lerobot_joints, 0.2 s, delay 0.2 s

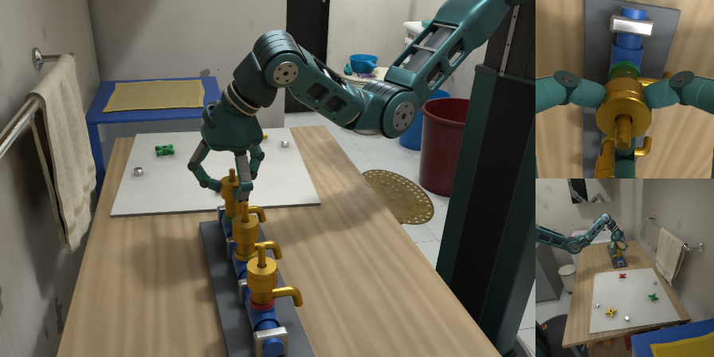R joints -1 45 79 -26 -92 -147, 639 -38 105, 1 -2 -100, -77 64 -2, 33, tips 0 -25 135, 21 12 135, -22 12 135. Torso joints 634. Base. Camera 968 602 504, -47 -75 -46, -85 53 0
{"j1.pos": -1.4, "j2.pos": 45.5, "j3.pos": 79.3, "j4.pos": -26.1, "j5.pos": -91.6, "j6.pos": -147.4, "grip.pos": 22, "thumb_x.pos": 0.0, "thumb_y.pos": -25.4, "thumb_z.pos": 135.3, "index_x.pos": 21.2, "index_y.pos": 12.2, "index_z.pos": 135.4, "middle_x.pos": -21.6, "middle_y.pos": 12.5, "middle_z.pos": 135.4, "t1.pos": 633.9, "forward.pos": 0.0, "left.pos": 0.0, "turn_left.pos": 0.0}

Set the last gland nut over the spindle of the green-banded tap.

{"j1.pos": -3.5, "j2.pos": 49.9, "j3.pos": 68.2, "j4.pos": -39.1, "j5.pos": -99.2, "j6.pos": -122.4, "grip.pos": 12, "thumb_x.pos": 0.0, "thumb_y.pos": -11.7, "thumb_z.pos": 127.2, "index_x.pos": 2.1, "index_y.pos": 0.8, "index_z.pos": 121.3, "middle_x.pos": -2.5, "middle_y.pos": 1.0, "middle_z.pos": 121.3, "t1.pos": 633.9, "forward.pos": -0.1, "left.pos": 0.0, "turn_left.pos": 0.0}
